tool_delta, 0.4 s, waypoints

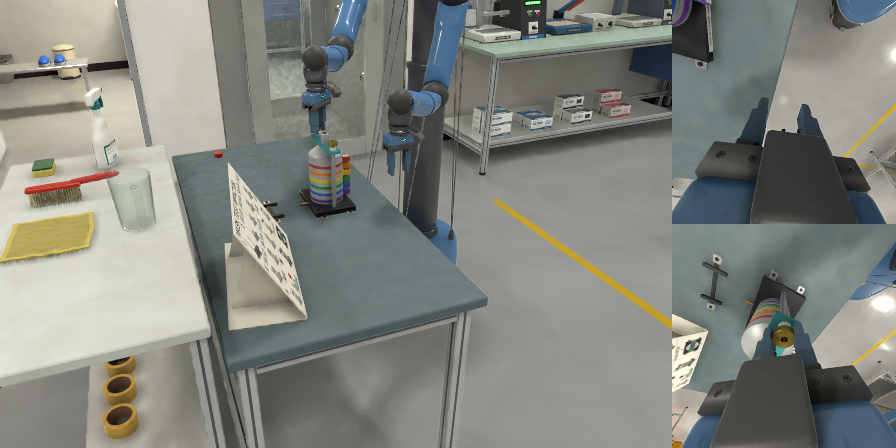R -73 585 1716, 0 100 0, 54 0 84, 28. L 184 701 1631, 1 100 0, 90 -1 43, 44. Base. Camera 822, -1 48 88, 100 2 0

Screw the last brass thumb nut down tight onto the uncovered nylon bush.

R501498500500500603494 L500500500 B500500500
